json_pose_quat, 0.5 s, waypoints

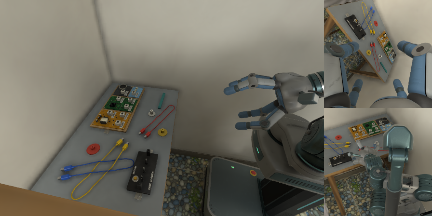R 360 175 314, 82 -1 -57, 19 -94 29, 122, tips 0 -69 157, 72 0 158, 0 72 158, -72 0 158. Base. Camera 482 568 596, 20 -72 -67, -95 -30 3
{"arm": {"position": [0.360, 0.175, 0.314], "rotation": [0.088, 0.874, 0.154, 0.453], "gripper": 0.122, "thumb": [0.000, -0.069, 0.157], "index": [0.072, 0.000, 0.158], "middle": [0.000, 0.072, 0.158], "ring": [-0.072, 0.000, 0.158]}, "base": [0.000, 0.000, 0.000]}

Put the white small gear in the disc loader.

{"arm": {"position": [0.454, 0.175, 0.311], "rotation": [0.230, 0.835, 0.266, 0.424], "gripper": 0.078, "thumb": [0.000, -0.046, 0.157], "index": [0.049, 0.000, 0.158], "middle": [0.000, 0.049, 0.158], "ring": [-0.049, 0.000, 0.158]}}
